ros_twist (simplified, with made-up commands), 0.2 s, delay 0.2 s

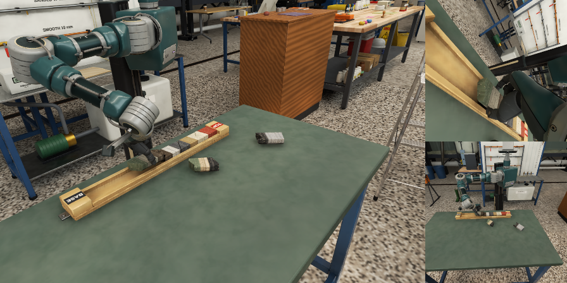R 184 -439 52, 18 34 -92, -87 50 1, 30, tips 15 16 124, 16 75 125, 6 45 62, -10 42 56, -22 42 51. Base. Camera 558 -1087 504, -22 84 -49, 97 24 -3

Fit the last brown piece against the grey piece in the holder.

twist: {linear: {x: 0.006, y: 0.014, z: -0.012}, angular: {x: 0.00, y: 0.00, z: 0.00}}
gripper: {position: 0.015}
thumb: {thumb_x: 0.007, thumb_y: 0.002, thumb_z: 0.001}
index: {index_x: -0.006, index_y: -0.002, index_z: 0.005}
middle: {middle_x: 0.000, middle_y: 0.000, middle_z: 0.000}
ring: {ring_x: -0.005, ring_y: 0.004, ring_z: 0.002}
little: {little_x: 0.000, little_y: 0.000, little_z: 0.000}
cmd_vel: {linear: {x: 0.000, y: 0.000}, angular: {z: 0.00}}
